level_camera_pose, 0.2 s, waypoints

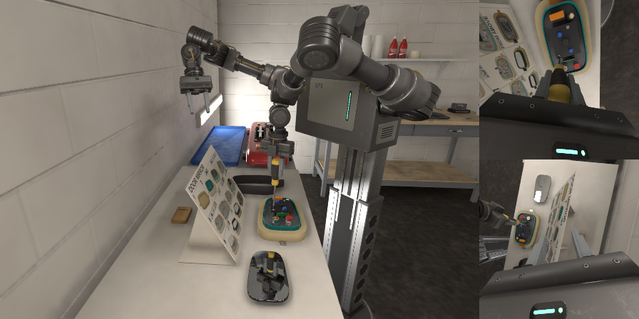R -141 187 995, 17 85 -50, -95 0 -32, 46. L 132 403 941, -1 100 -1, 85 0 -53, 29. Base. Camera 625, 0 35 94, 100 0 0
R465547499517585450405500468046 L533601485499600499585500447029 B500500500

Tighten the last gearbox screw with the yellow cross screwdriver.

L533601485500600499600500500000
